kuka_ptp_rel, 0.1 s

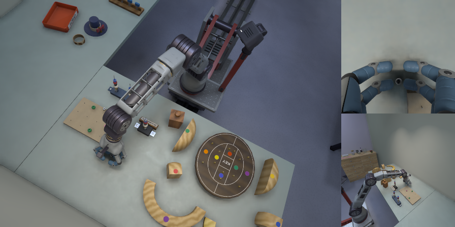R joints 12 30 71 5 56 77, 999 -135 821, 40 -1 -92, -2 -100 0, 17, tips 18 -16 131, 18 17 131, -18 17 131, -18 -16 131. Torso joints 54. Base. Camera 1119 85 1781, -41 -8 -91, -45 89 12

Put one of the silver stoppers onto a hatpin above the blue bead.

PTP_REL {A1 -0.01, A2 0.05, A3 0.46, A4 0.03, A5 -0.50, A6 -0.04}
GRIP(17.0)
